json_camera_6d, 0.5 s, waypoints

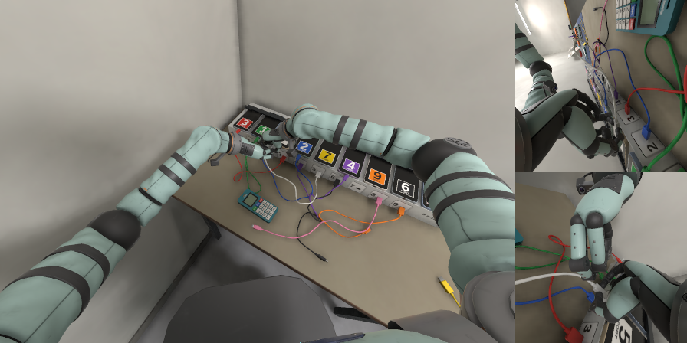R 44 -76 663, 2 50 86, -87 -42 26, 1, tips 14 32 90, 16 53 91, 6 38 53. L 19 -73 623, 41 -22 88, -87 -39 31, 17, tips 14 -19 90, 14 -60 91, 5 -37 63. Base. Head -9 46. Camera 1331, 2 -58 -82
{"right": {"position": [0.044, -0.076, 0.663], "rotation": [-0.497, 0.755, -0.427, -0.867, -0.421, 0.265], "gripper": 0.001, "thumb": [0.014, 0.032, 0.090], "index": [0.016, 0.053, 0.091], "middle": [0.006, 0.038, 0.053]}, "left": {"position": [0.019, -0.073, 0.623], "rotation": [-0.275, 0.896, 0.348, -0.868, -0.387, 0.310], "gripper": 0.017, "thumb": [0.014, -0.019, 0.090], "index": [0.014, -0.060, 0.091], "middle": [0.005, -0.037, 0.063]}, "base": [0.000, 0.000, 0.000], "head": [-0.149, 0.798]}

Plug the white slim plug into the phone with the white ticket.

{"right": {"position": [0.067, -0.078, 0.675], "rotation": [-0.539, 0.731, -0.419, -0.843, -0.466, 0.269], "gripper": 0.001, "thumb": [0.015, 0.040, 0.087], "index": [0.016, 0.046, 0.087], "middle": [0.006, 0.038, 0.052]}, "left": {"position": [0.022, -0.074, 0.624], "rotation": [-0.275, 0.896, 0.348, -0.868, -0.387, 0.310], "gripper": 0.018, "thumb": [0.014, -0.018, 0.090], "index": [0.014, -0.060, 0.091], "middle": [0.005, -0.036, 0.063]}, "base": [0.000, 0.000, 0.000], "head": [-0.149, 0.798]}
